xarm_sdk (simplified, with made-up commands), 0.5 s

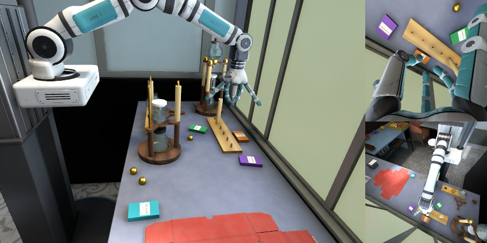R 756 10 211, 0 0 -100, 40 91 0, 35, tips 0 -25 146, 112 -36 130, 15 20 147, -15 21 147, -113 -37 129. Base. Camera 341 -823 531, 20 88 -43, 98 -20 4
arm.set_servo_cartesian([756.0, 9.8, 211.2, 180.0, -0.1, 156.1])
arm.set_gripper_position(186)
arm.move_thumb(0.0, -25.2, 146.5)
arm.move_index(111.7, -36.4, 130.2)
arm.move_middle(14.8, 20.4, 146.5)
arm.move_ring(-15.1, 20.5, 146.6)
arm.move_little(-112.6, -36.6, 129.4)
base.move(0.0, 0.0, 0.0)

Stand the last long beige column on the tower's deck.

arm.set_servo_cartesian([756.6, 11.3, 211.1, 180.1, 0.0, 156.1])
arm.set_gripper_position(185)
arm.move_thumb(0.0, -25.0, 146.5)
arm.move_index(113.6, -36.9, 128.3)
arm.move_middle(14.8, 20.6, 146.5)
arm.move_ring(-15.4, 20.6, 146.6)
arm.move_little(-112.7, -36.9, 129.3)
base.move(10.9, 126.5, 0.0)
